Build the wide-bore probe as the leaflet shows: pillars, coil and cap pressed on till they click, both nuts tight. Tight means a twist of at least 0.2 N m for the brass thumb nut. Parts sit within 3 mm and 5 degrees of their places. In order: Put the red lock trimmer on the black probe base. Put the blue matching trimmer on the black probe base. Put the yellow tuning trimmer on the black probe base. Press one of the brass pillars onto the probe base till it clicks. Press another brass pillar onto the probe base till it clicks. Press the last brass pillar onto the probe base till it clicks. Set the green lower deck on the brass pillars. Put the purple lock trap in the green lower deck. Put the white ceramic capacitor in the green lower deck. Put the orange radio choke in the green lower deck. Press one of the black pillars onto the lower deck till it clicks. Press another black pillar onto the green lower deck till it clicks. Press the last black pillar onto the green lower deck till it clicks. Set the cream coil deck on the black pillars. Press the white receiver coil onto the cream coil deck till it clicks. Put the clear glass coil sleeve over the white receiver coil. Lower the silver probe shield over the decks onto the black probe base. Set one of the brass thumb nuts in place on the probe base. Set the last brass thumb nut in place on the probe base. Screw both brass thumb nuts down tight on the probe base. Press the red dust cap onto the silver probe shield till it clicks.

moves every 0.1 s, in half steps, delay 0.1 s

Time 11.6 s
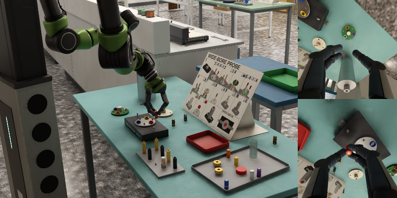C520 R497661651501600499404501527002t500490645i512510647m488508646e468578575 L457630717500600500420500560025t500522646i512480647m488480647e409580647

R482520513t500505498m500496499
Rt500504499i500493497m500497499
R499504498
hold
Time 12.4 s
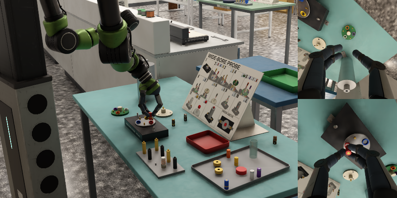C520 R492665655500600500404500527003t500489645i512510647m488508646e467576580 L457630717500600500420500560025t500522646i512480647m488480647e409580647

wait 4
R500500497
hold
hold
hold
R500500497
R500502497503500500500
R502506496
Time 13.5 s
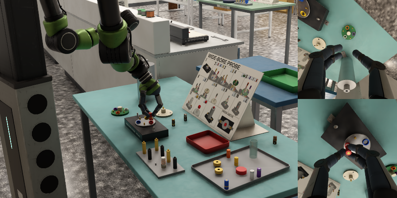C520 R492665655500600500404500527003t500489645i512510647m488508646e467576580 L457630717500600500420500560025t500522646i512480647m488480647e409580647

R502510496
R500514497
R499514498
R499512498
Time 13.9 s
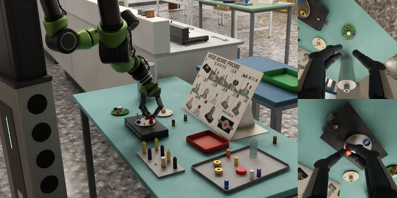C520 R493667655500600501404499527003t500489645i512510647m488508646e468576580 L457630717500600500420500560025t500522646i512480647m488480647e409580647

R499510498
R500508497
hold
hold
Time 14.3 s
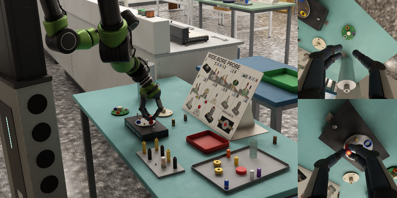C520 R493669655500600501404499527003t500489645i512510647m488508646e468575582 L457630717500600500420500560025t500522646i512480647m488480647e409580647

hold
Rt500502499i500497498m500499499
R499498498t500500499i500499500m500499500
Rt500498500i500502500m500502500
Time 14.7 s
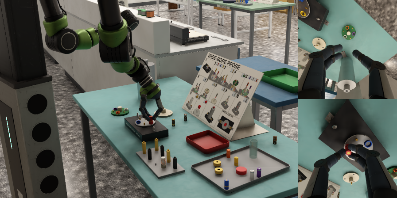C520 R493669655500600501404499527004t500489645i512510647m488508646e468575582 L457630717500600500420500560025t500522646i512480647m488480647e409580647

R499496498t500497500i500503500m500503500
Rt500496500i500504500m500505500
R500496497t500494500i500507500m500508500
R500490497t500496500i500505500
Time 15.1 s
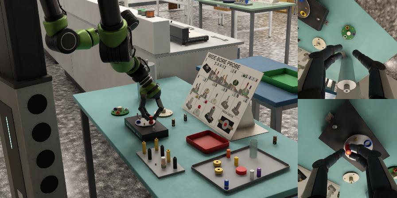C520 R493669655500600501404499527010t500485645i512513647m488512646e468575582 L457630717500600500420500560025t500522646i512480647m488480647e409580647

R499480496
R503466490
R507456480
R521462455
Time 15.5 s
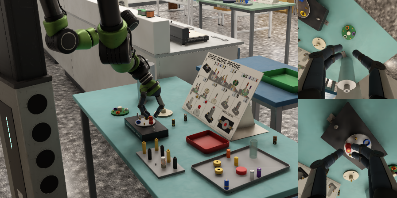C520 R493665654500600501404499527018t500482645i512517647m488517646e467576580 L457630717500600500420500560025t500522646i512480647m488480647e409580647

R535472429
R547486403
R557494388500502500500
R558498380
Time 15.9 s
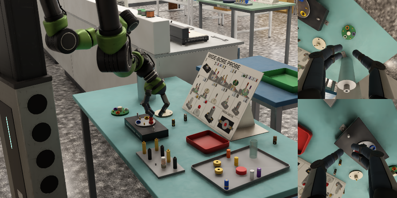C520 R499661643499600501404499527018t500482645i512518647m488517646e467580568 L457630717500600500420500560025t500522646i512480647m488480647e409580647

R560500379500502500500
R558502377
R560502379499502498500
R560502379
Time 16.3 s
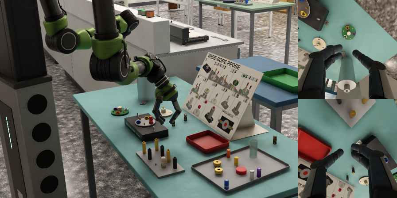C520 R510661622499600501404498528019t500482645i512518647m488517646e465582550 L457630717500600500420500560025t500522646i512480647m488480647e409580647

R560500379499502498500
R560502379499502498500
R560502379499504498500
R560502379
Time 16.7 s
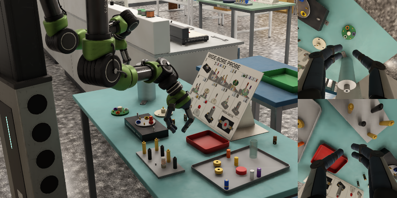C520 R520661602499600501404498529019t500482645i512518647m488517646e459581539 L457630717500600500420500560025t500522646i512480647m488480647e409580647

R560500379
R561500378499502498500
R561500378
R561502378
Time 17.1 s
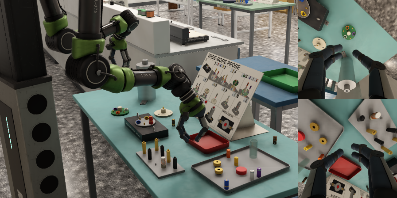C520 R531661582498600501405498531019t500482645i512518647m488517646e450580536 L457630717500600500420500560025t500522646i512480647m488480647e409580647

R560502379498502497500
R560502379
R561502378498504497500
R561502378
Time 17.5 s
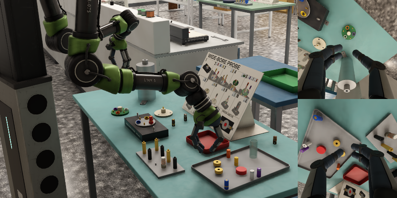C520 R541662561499600501405499532019t500482645i512518647m488517646e446580541 L457630717500600500420500560025t500522646i512480647m488480647e409580647

R561504380
R553512394
R545520412
R527526443
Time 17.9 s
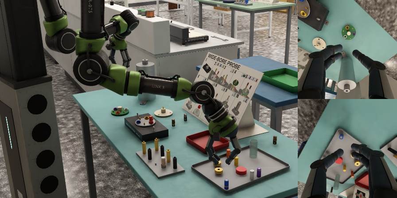C520 R551663542499600500406499533019t500482645i512518647m488517646e452581547 L457630717500600500420500560025t500522646i512480647m488480647e409580647

R515524469
R504516489
hold
R499502498500502500500
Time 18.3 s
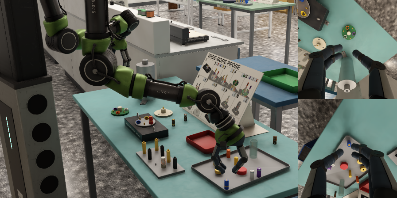C520 R554667537499600500406500533019t500482645i512518647m488517646e457581548 L458630717500600500420500560025t500522646i512480647m488480647e409580647

hold
hold
hold
hold
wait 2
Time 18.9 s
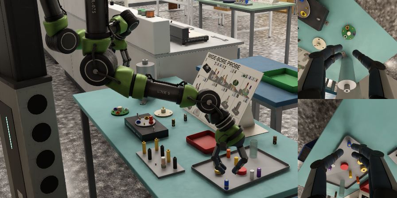C520 R554667537499600500406499534019t500482645i512518647m488517646e457581548 L457630717500600500420500560025t500522646i512480647m488480647e409580647

hold
hold
R497498500
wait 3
R497512500
R496524501
R496534501
R497534500500500497500
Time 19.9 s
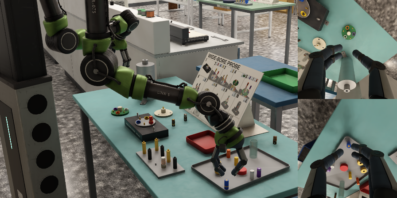C520 R554670537499600500406499534019t500482645i512518647m488517646e457581548 L457630717500600500420500560025t500522646i512480647m488480647e409580647

R497534500
R497534500
R497526500
R497520500t500503500i500495499m500496500
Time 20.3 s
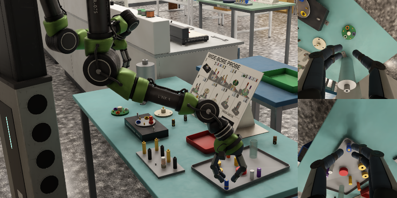C520 R554676537500600500406500534019t500482645i512518647m488517646e459582548 L457630717500600500420500560025t500522646i512480647m488480647e409580647

R499510498t500504500i500494499
R499506498m500496500
Rt500504500i500495500m500495500
Rt500504500i500496500
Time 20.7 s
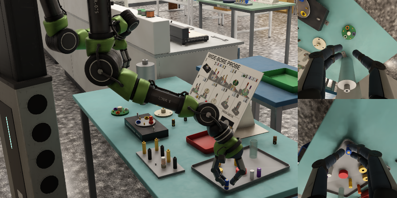C520 R554678537500600500406500534011t500485645i512512646m488514646e461582548 L457630717500600500420500560025t500522646i512480647m488480647e409580647

Rt500504500i500496500m500495500
Rt500499500i500495500m500495500
Rt500501500i500499500m500499500
Rt500504499i500498499m500498499
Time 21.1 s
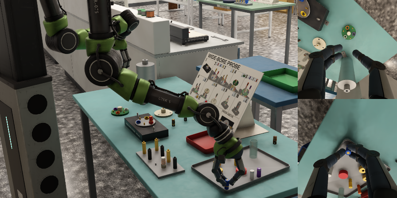C520 R554678537500600500406500534006t500487646i512509647m488510647e461582548 L457630717500600500420500560025t500522646i512480647m488480647e409580647

R499494498t500509497i500497498m500497498
R500486500t500509496i500495497m500495497
R495470506500498500500i500494497
R487456520t500507497i500492497m500493497
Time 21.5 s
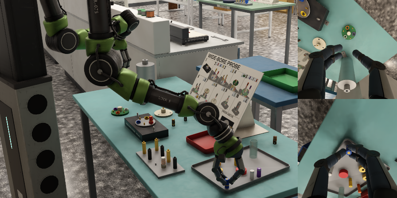C520 R554677537500600500406500534003t500490645i512510646m488510646e460582548 L458630717500600500420500560025t500522646i512480647m488480647e409580647

R471450541
R454454569500496500500m500493498
R440464594
R431474608500494500500
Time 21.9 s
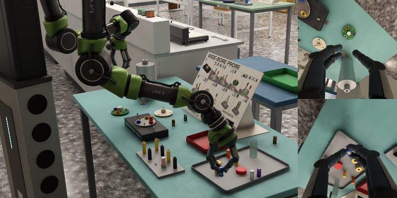C520 R549669545501600500405501532003t500490644i512509646m488510646e453581548 L457630717500600500420500560025t500522646i512480647m488480647e409580647

R428482615
R427488616501494502500
R428490618501494502500
R425492618501494502500
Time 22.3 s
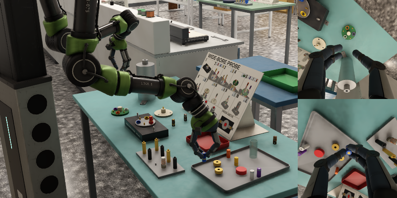C520 R537666565500600499404501529002t500490645i512509646m488509646e445579541 L457630717500600500420500560025t500522646i512480647m488480647e409580647

R426492619503494500500
R425492618503494500500
R426492619501494502500
R426492619501494502500
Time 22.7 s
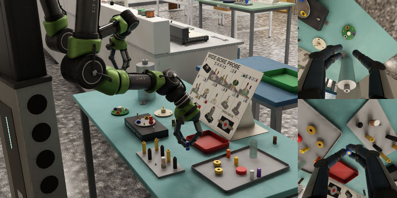C520 R524664584501600499403501526002t500490645i512509646m488509646e448579533 L457630717500600500420500560025t500522646i512480647m488480647e409580647

R426492619502492503500
R425492620502492503500
R425490620
R425490620501494502500
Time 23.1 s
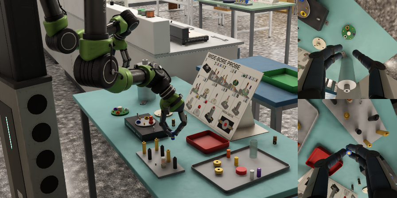C520 R512663605501600500402501522002t500490645i512509646m488509646e457580534 L457630717500600500420500560025t500522646i512480647m488480647e409580647

R425490620500494503500
R425490620500492503500
R425490620
R426490619501494502500
